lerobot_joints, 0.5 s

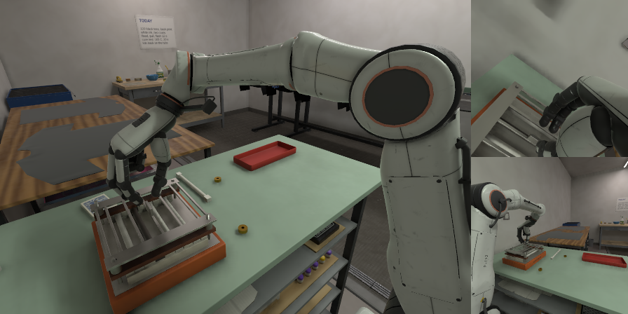R joints -11 12 83 12 93 -113, 560 247 165, 1 6 -100, 2 100 6, 22, tips 21 45 177, 34 88 178, 9 88 177, -14 57 94, -30 56 85. Torso joints 351. Base. Camera 57 355 468, 73 -53 -42, -60 -80 -2
{"j1.pos": -10.7, "j2.pos": 12.2, "j3.pos": 83.3, "j4.pos": 12.4, "j5.pos": 93.2, "j6.pos": -112.8, "grip.pos": 16, "thumb_x.pos": 21.2, "thumb_y.pos": 44.7, "thumb_z.pos": 176.6, "index_x.pos": 34.0, "index_y.pos": 87.7, "index_z.pos": 177.6, "middle_x.pos": 9.2, "middle_y.pos": 88.1, "middle_z.pos": 177.5, "ring_x.pos": -13.7, "ring_y.pos": 57.4, "ring_z.pos": 94.2, "little_x.pos": -30.0, "little_y.pos": 55.8, "little_z.pos": 84.7, "t1.pos": 351.1, "forward.pos": 0.0, "left.pos": 0.0, "turn_left.pos": 0.0}

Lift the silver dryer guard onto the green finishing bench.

{"j1.pos": -10.7, "j2.pos": 12.4, "j3.pos": 87.8, "j4.pos": 15.1, "j5.pos": 88.6, "j6.pos": -114.2, "grip.pos": 16, "thumb_x.pos": 21.5, "thumb_y.pos": 44.4, "thumb_z.pos": 176.1, "index_x.pos": 34.1, "index_y.pos": 87.8, "index_z.pos": 177.7, "middle_x.pos": 9.3, "middle_y.pos": 88.2, "middle_z.pos": 177.5, "ring_x.pos": -13.8, "ring_y.pos": 57.5, "ring_z.pos": 94.2, "little_x.pos": -30.4, "little_y.pos": 55.8, "little_z.pos": 84.8, "t1.pos": 351.2, "forward.pos": 0.0, "left.pos": 0.1, "turn_left.pos": 0.0}
